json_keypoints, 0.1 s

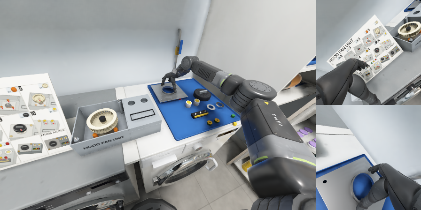R 689 -327 53, 1 0 -100, 92 39 1, 96, tips 15 -13 123, 24 106 124, 7 106 125, -10 40 66, -22 40 59. L 332 421 204, 0 0 -100, -100 9 0, 96, tips 15 12 123, 21 -106 124, 4 -106 125, -13 -107 122, -28 -104 102. Base. Head -20 35. Camera 143 -29 444, 69 -28 -67, -34 -94 5
{"right": {"points": [688.1, -326.8, 172.9, 635.3, -349.4, 52.6, 742.1, -304.1, 53.2], "thumb": [14.9, -12.6, 122.6], "index": [24.0, 106.0, 124.2], "middle": [6.5, 106.0, 125.4], "ring": [-9.9, 40.4, 65.7], "little": [-21.6, 39.6, 59.1]}, "left": {"points": [331.8, 421.4, 324.0, 274.0, 426.6, 204.0, 389.5, 416.0, 204.0], "thumb": [15.1, 12.0, 123.1], "index": [21.1, -105.7, 124.2], "middle": [4.0, -106.2, 125.3], "ring": [-12.5, -106.9, 121.5], "little": [-28.1, -104.4, 102.2]}, "base": [0.0, 0.0, 0.000], "head": [-0.350, 0.610]}

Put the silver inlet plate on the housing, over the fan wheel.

{"right": {"points": [687.9, -326.6, 162.2, 635.2, -349.0, 41.9, 742.0, -303.7, 42.6], "thumb": [14.9, -12.7, 123.6], "index": [23.9, 105.9, 124.3], "middle": [6.5, 105.4, 125.3], "ring": [-9.9, 40.4, 65.4], "little": [-21.4, 39.5, 58.9]}}
